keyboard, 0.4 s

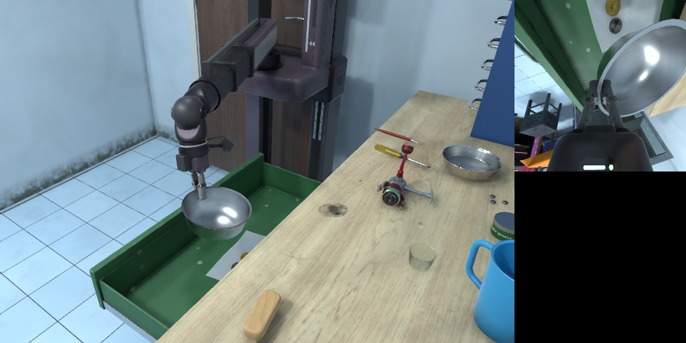R -132 551 784, 9 97 -24, 69 -23 -69, 4. Camera 1395, 0 53 85, 100 0 0

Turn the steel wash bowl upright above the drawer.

> r4 w2 e2 l7 x4
